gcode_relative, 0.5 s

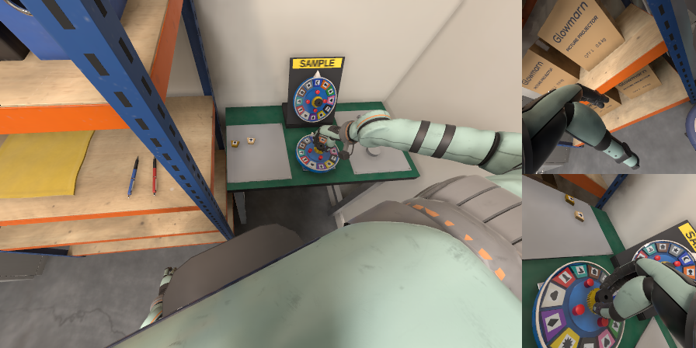R 347 -393 374, 0 0 -100, 98 18 0, 19, tips 13 23 104, 20 53 105, 5 55 105. L 177 243 81, 0 0 -100, -100 0 0, 81, tips 13 10 103, 18 -89 104, 3 -90 105. Base. Camera 100 -30 904, 39 -22 -89, -42 -91 4

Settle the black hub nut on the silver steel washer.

T1 G91 G1 X0.3 Y0.1 Z-1.9 A-0.3 B-0.3 C-23.0 S2.5
T1 M100 (thumb) 1.7 8.8 -4.3
T1 M100 (index) 0.1 -5.4 -1.6
T1 M100 (middle) -0.4 -5.8 -2.3
T2 G91 G1 X-0.1 Y0.3 Z-0.1
